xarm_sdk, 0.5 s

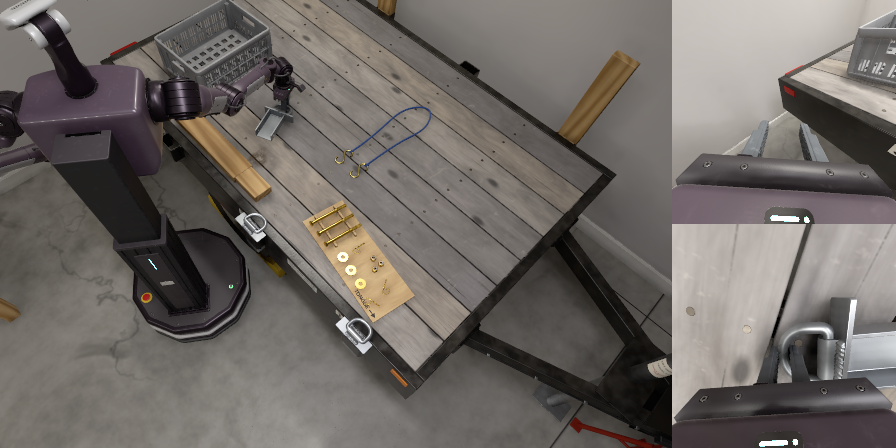R 527 -528 752, 0 0 -100, -84 54 0, 15. L 481 272 878, 91 -3 -41, -12 -97 -21, 44. Base. Camera -886 -466 2246, 47 -11 -88, -16 -99 4
right.set_servo_cartesian([527.0, -528.5, 752.1, 180.0, 0.0, -122.4])
right.set_gripper_position(119)
left.set_servo_cartesian([480.7, 271.6, 877.5, -152.9, -62.7, -31.7])
left.set_gripper_position(338)
base.move(0.0, 0.0, 0.0)

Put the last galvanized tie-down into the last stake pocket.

right.set_servo_cartesian([527.2, -529.2, 768.0, 180.0, -0.1, -122.3])
right.set_gripper_position(96)
left.set_servo_cartesian([480.6, 271.7, 877.5, -152.8, -62.7, -31.8])
